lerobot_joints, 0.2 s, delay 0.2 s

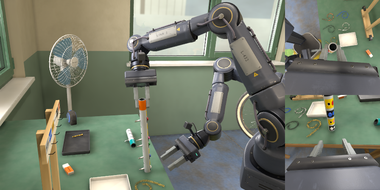R joints -9 87 29 103 -1 -41 118, 411 228 25, 43 74 -52, 86 -51 0, 60. L joints -28 48 -50 71 -11 92 119, 471 325 278, -44 35 -83, 74 66 -11, 25. Torso joints 561. Camera -32 913 582, 62 -72 -33, -75 -66 4
{"right_j1.pos": -8.8, "right_j2.pos": 87.2, "right_j3.pos": 29.4, "right_j4.pos": 103.1, "right_j5.pos": -0.7, "right_j6.pos": -41.1, "right_j7.pos": 117.9, "right_grip.pos": 54, "left_j1.pos": -27.5, "left_j2.pos": 47.6, "left_j3.pos": -49.9, "left_j4.pos": 70.6, "left_j5.pos": -11.4, "left_j6.pos": 92.5, "left_j7.pos": 119.5, "left_grip.pos": 23, "t1.pos": 561.2}

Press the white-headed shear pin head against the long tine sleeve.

{"right_j1.pos": -7.2, "right_j2.pos": 86.3, "right_j3.pos": 29.3, "right_j4.pos": 106.5, "right_j5.pos": -1.6, "right_j6.pos": -42.9, "right_j7.pos": 117.7, "right_grip.pos": 54, "left_j1.pos": -27.1, "left_j2.pos": 47.8, "left_j3.pos": -49.5, "left_j4.pos": 71.6, "left_j5.pos": -10.8, "left_j6.pos": 91.3, "left_j7.pos": 119.4, "left_grip.pos": 0, "t1.pos": 560.5}
